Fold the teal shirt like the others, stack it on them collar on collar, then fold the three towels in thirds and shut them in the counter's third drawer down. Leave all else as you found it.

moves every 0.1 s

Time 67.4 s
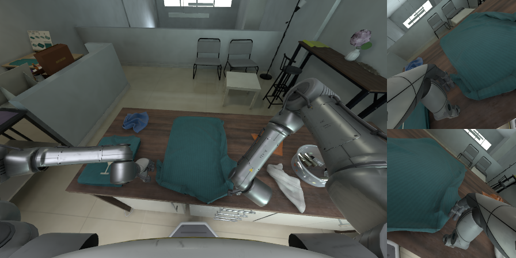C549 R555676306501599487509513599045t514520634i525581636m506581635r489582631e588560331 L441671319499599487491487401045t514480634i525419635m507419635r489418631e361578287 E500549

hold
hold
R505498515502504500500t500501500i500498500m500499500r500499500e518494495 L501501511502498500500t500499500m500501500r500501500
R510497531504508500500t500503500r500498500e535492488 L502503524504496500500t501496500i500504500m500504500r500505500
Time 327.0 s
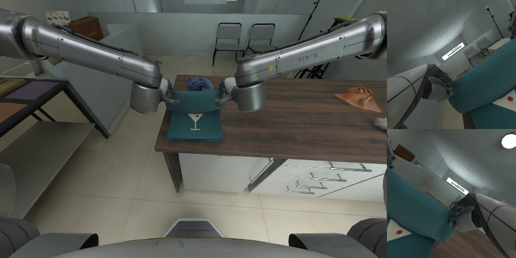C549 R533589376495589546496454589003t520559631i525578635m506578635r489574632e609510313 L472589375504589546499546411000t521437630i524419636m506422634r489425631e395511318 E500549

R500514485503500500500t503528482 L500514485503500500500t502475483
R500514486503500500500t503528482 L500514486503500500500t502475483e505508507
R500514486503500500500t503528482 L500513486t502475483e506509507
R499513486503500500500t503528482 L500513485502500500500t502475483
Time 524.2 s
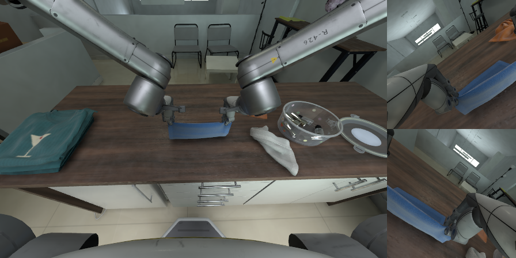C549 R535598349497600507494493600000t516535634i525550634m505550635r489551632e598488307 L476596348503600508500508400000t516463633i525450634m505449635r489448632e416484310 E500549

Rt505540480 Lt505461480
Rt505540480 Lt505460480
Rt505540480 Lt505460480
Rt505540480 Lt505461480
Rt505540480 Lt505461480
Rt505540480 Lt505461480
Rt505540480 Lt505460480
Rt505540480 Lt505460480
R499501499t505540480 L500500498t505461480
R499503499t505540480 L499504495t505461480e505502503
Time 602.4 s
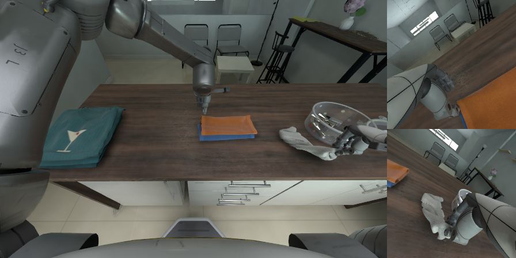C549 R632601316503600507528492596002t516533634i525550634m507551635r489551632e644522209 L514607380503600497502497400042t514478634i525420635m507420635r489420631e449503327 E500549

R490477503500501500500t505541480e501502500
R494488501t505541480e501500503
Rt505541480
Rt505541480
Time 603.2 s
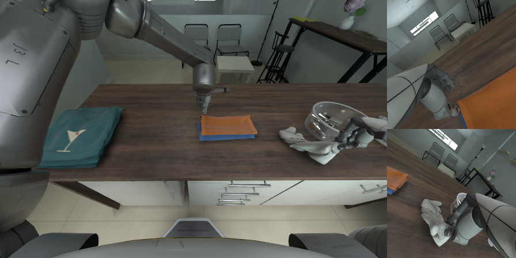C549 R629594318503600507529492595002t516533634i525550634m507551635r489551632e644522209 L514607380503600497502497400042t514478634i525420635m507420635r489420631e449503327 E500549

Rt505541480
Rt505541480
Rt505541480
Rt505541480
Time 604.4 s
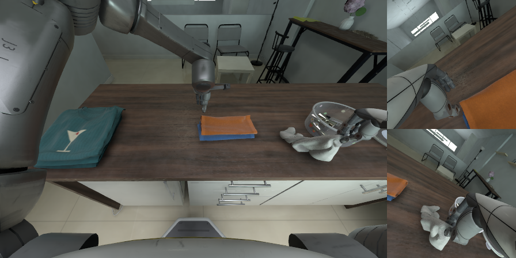C549 R627586320503600509529490595002t516533634i525550634m507551635r489551632e644522210 L513603380503600498502498400042t514478634i525420635m507420635r489420631e447501326 E500549

R491471509502500500500t505541480e504503508 L495486499
R491472509502500500500t505541480 L495486499
R491471509t505541480 L495486498501500500500
R491471508501500499500t505541480 L495485499
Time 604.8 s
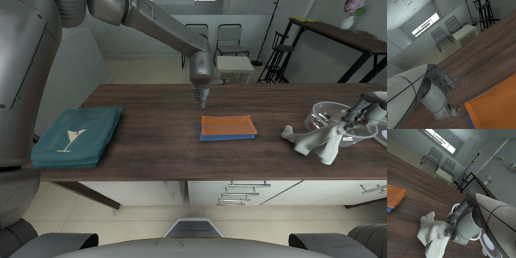C549 R624576324503599511529488595002t516533634i525550635m507551635r489551632e646522213 L512598380503600498502498400042t514478634i525420635m507420635r489420631e444497325 E500549

R491472508502500499500t505541480 L495486499
R491472508t505541480 L495486499
R491471509502500500500t505541480 L495486499501500500500
R491472508502500499500t505541480 L489486498
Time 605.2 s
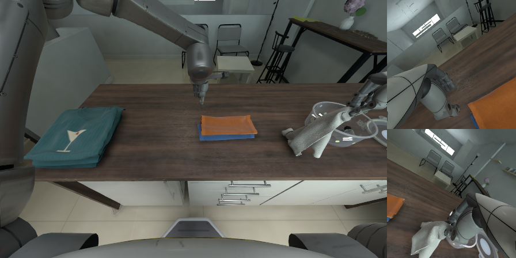C549 R620563329504599513529486595002t516533634i525551635m507552635r489551632e647521218 L510592380503600500502500400042t514478634i525420635m507420635r489420631e441494323 E500549

R491474506502500499500t505541480 L474488494501500499500e480488491
R491475504503500499500t505541480 L460489491502500499500
R491475503503500499500t505541480 L455489489502500499500
R491475502503500499500t505541480 L455489489501500499500
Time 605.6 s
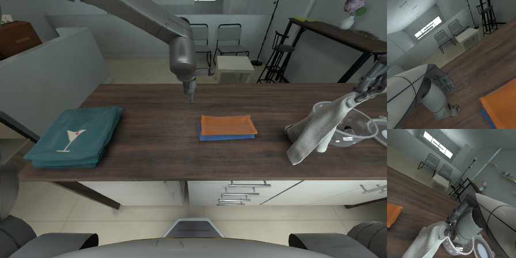C549 R618553331505598517529483594002t516533634i525551635m507552636r489551632e647520222 L498587378504600502502502400042t514478634i525420635m507420635r489420631e429488317 E500549

R492476503503500499500t505541480 L455489490501501499500
R493476504503500499500t505541480 L455489490501501499500
R493476504503500499500t505541480 L455490490501500499500e460494480
R492475503503500499500t505541480 L455490490501500499500e461495479
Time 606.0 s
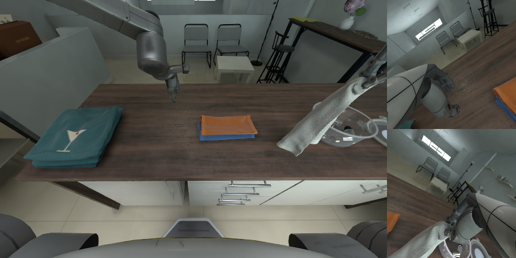C549 R615543333506598521529478593002t516533634i525551635m507552636r489551632e648519226 L480583374506600504501504400042t514478634i525420635m507420635r489420631e411485309 E500549

R491475503503500499500t505541480 L456489490501500499500e460498477
R492476503503500499500t505541480 L456489490501500499500e458502475
R492476504503500499500t505541480 L455490490501501499500e452512474
R492476504503500499500t505541480 L455490490501501499500e450516472
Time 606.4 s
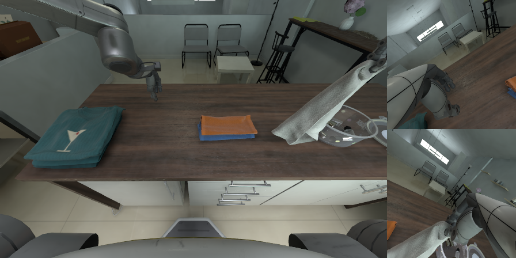C549 R612532336508597525528474592002t516534634i525551635m507552636r489551632e648517231 L459578370509599506501506400042t514478634i525420635m507420635r489420631e392486299 E500549

R491475503503500499500t505541481 L455490490501500499500
R491476503503499499500t505541481 L457491490501500499500e457519469
R492481502503499499500t505541481 L462493488501500499500e461522471
R491484501503499499500t505541481 L465496487500500498500e467519471
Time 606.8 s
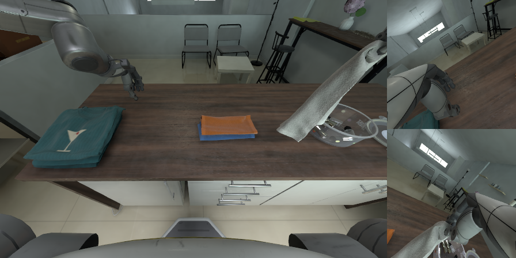C549 R609523338509595529527470591001t516534634i525551635m507552636r489551632e648515236 L442575366510599508500508400042t514478634i525420635m507420635r489420631e374494285 E500549

R491484501503498499500t505541481 L467497487500500498500
R491484501503498499500t505540481 L467497487
R490485501503498499500t505540481 L467497487500500499500
R490485501503499499500t505540481 L468496487500500498500
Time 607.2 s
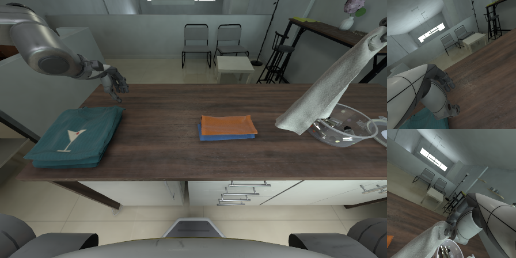C549 R605517339509594533524466591001t516534634i525551635m507552636r489551632e648514240 L428574361513599509501509400042t514478634i525420635m507420635r489420631e362501272 E500549

R491485502503499499500t505540481 L467496487500500498500
R492487501502498500500t505540481 L472497489
R495492500501499500500t505540481 L485498493499500499500
Rt505540481 L496499498
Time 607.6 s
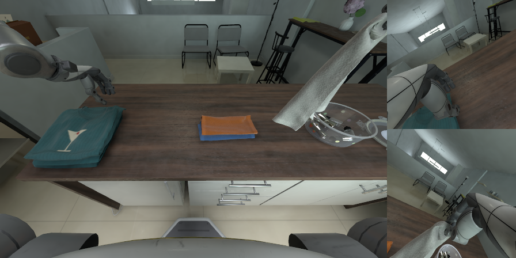C549 R602512340509593536522463590001t516534634i525551635m507552636r489551632e648513244 L418573357515599509501509400042t514478634i525420635m507420635r489420631e356508261 E500549

Rt505540481
Rt505540481
Rt505540481
Rt505540481
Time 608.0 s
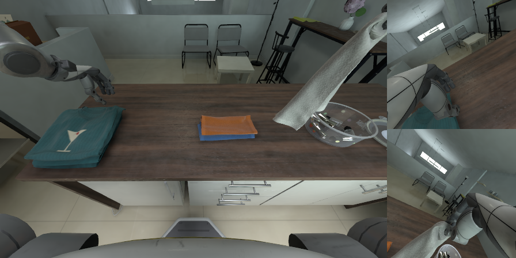C549 R602512340509593536523463590001t516534634i525551635m507552636r489551632e648513244 L417573357515599508501508400042t514478634i525420635m507420635r489420631e356508261 E500549

R500499497t505540481 L501499497
R501500497t505540481
Rt505540481
R500499498t505540481
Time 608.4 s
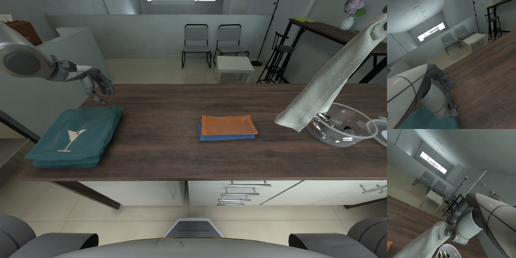C549 R603512339509593536523463590001t516534634i525551635m507552636r489551632e648513243 L418573357515599508501508400042t514478634i525420635m507420635r489420631e356508261 E500549

Rt505540481
Rt505540481
Rt505540481
Rt505540481
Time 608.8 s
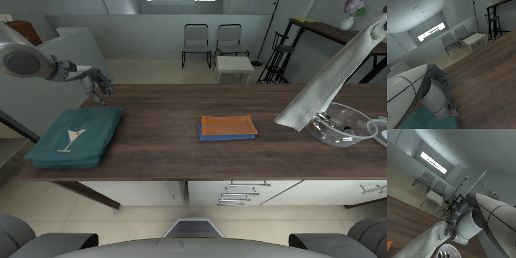C549 R602512339509593536523463590001t516534634i525551635m507552636r489551632e648513243 L418573357515599508501508400042t514478634i525420635m507420635r489420631e356508261 E500549

Rt505540481 L500498499
Rt505540481
Rt505540481 L500499499
Rt505540481
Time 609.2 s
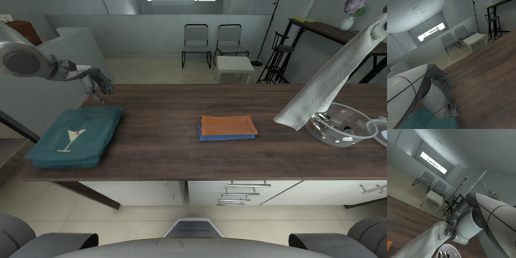C549 R602512339509593536523463590001t516534634i525551635m507552636r489551632e648513243 L418572357515599508501508400042t514478634i525420635m507420635r489420631e356508261 E500549

Rt505540481
Rt505540481
Rt505540481
Rt505540481
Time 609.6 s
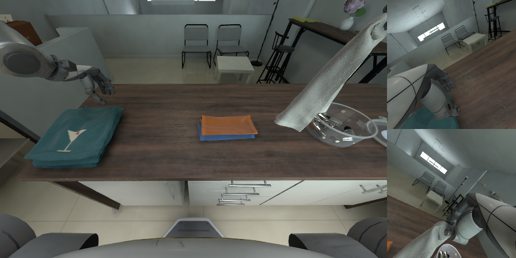C549 R602512339509593536523463590001t516534634i525551635m507552636r489551632e648513243 L418573357515599508501508400042t514478634i525420635m507420635r489420631e356508261 E500549

Rt505540481
Rt505540481
Rt505540481
Rt505540481
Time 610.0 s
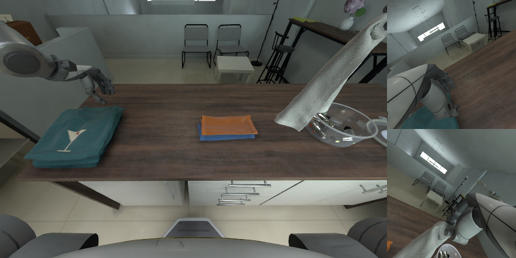C549 R602512339509593536523463590001t516534634i525551635m507552636r489551632e648513243 L418573357515599508501508400042t514478634i525420635m507420635r489420631e356508261 E500549

Rt505540481
R499499499t505540481
R493498500501499500500t505540481
R487498502t505540481
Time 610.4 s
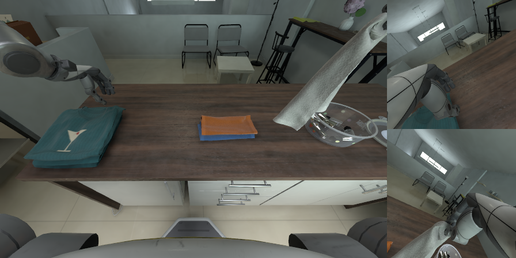C549 R602512339509593536523463590001t516534634i525551635m507552636r489551632e648513244 L418572357515599508501508400042t514478634i525420635m507420635r489420631e356508261 E500549

R484497502501499500500t505540481
R484497502501499500500t505540481
R484497502t505540481
R483497503501499500500t505540481
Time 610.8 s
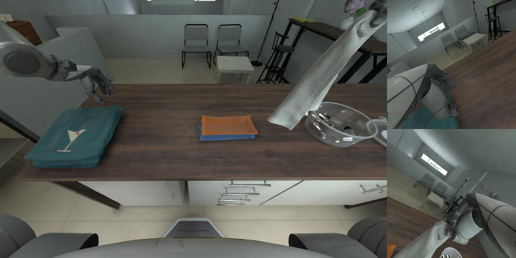C549 R595511341509592537521462590001t516534634i525551635m507552636r489551632e647511249 L418573357515599508501508400042t514478634i525420635m507420635r489420631e356508261 E500549

R478498504501498499500t505540481e494490517
R471499506501497500500t505540481
R467499507500497500500t505540481
R467499508500497500500t505540481
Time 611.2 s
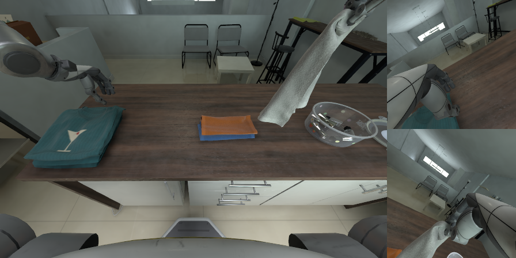C549 R584511344508592538518461590001t516534634i525551635m507552636r489551632e643506258 L418572357515599508501508400042t514478634i525420635m507420635r489420631e356508261 E500549

R468499508500497500500t505540481
R468499507t505540481
R468499506500497500500t505540481
R468499506501497500500t505540481
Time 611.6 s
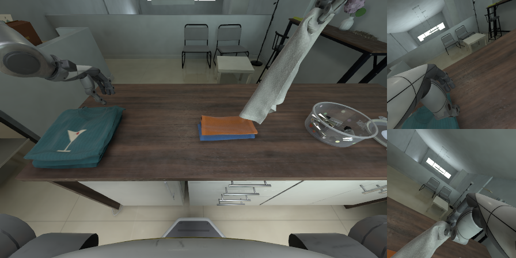C549 R570511348507592538515461591001t516534634i525551635m507552636r489551632e638502270 L418573357515599508501508400042t514478634i525420635m507420635r489420631e356508261 E500549

R468499507501497501500t505540481
R468499507500497501500t505540481e481488524
R469499507500497500500t505540481
R469499507500497500500t505540481
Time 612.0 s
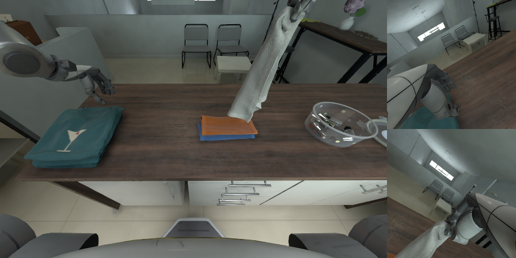C549 R556511351505592538511461591001t516534634i525551635m507552636r489551632e630497280 L418572357515599508501508400042t514478634i525420635m507420635r489420631e356508261 E500549

R468500507501497500500t505540481
R468500507501497500500t505540481
R469499507500497500500t505540481
R469499507500497501500t505540481
